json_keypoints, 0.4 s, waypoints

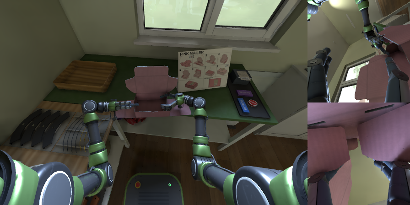R 591 -60 78, -3 98 -18, -100 -1 9, 71, tips 0 -44 146, 12 44 147, -12 44 147. L 501 121 155, -2 -99 15, 60 -14 -79, 126, tips 0 75 146, 12 -74 147, -12 -74 147. Base. Head 0 52. Camera 105 1 687, 61 0 -79, 0 -100 0
{"right": {"points": [594.1, -177.8, 99.1, 636.1, -59.2, 73.9, 545.7, -60.3, 81.9], "thumb": [0.0, -43.7, 145.7], "index": [11.5, 43.8, 146.7], "middle": [-11.5, 44.3, 146.6]}, "left": {"points": [504.5, 239.6, 137.2, 545.2, 111.1, 97.6, 457.8, 130.9, 213.0], "thumb": [0.0, 74.8, 145.6], "index": [11.5, -74.1, 146.5], "middle": [-11.5, -74.1, 146.5]}, "base": [0.0, 0.0, 0.000], "head": [0.001, 0.909]}

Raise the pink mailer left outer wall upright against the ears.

{"right": {"points": [594.4, -178.2, 87.3, 637.4, -59.0, 64.2, 544.0, -60.5, 72.9], "thumb": [0.0, -46.2, 145.6], "index": [11.5, 43.6, 146.6], "middle": [-11.5, 44.4, 146.6]}, "left": {"points": [497.5, 247.4, 136.1, 543.0, 120.8, 95.8, 459.9, 137.2, 214.8], "thumb": [0.0, 74.5, 145.8]}, "base": [0.0, 0.1, 0.000], "head": [0.005, 0.914]}
